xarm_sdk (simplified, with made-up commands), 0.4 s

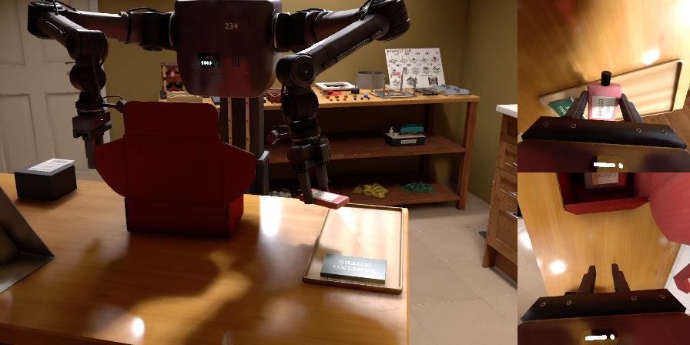R 462 -235 1051, 0 0 -100, 100 3 0, 29. L 474 317 1009, 11 22 -97, -91 42 0, 57. Base. Camera 1645 437 1445, -93 -20 -31, -21 98 0
right.set_servo_cartesian([461.9, -234.9, 1050.5, 179.9, 0.0, 91.9])
right.set_gripper_position(225)
left.set_servo_cartesian([474.0, 316.9, 1008.6, -179.8, 13.9, -115.0])
left.set_gripper_position(444)
base.move(0.0, 0.0, 0.0)

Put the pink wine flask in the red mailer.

right.set_servo_cartesian([463.1, -234.6, 1049.8, 179.9, 0.0, 91.9])
left.set_servo_cartesian([432.8, 226.1, 1033.5, -179.9, 13.6, -137.2])
left.set_gripper_position(397)
base.move(-0.1, 0.0, 0.0)
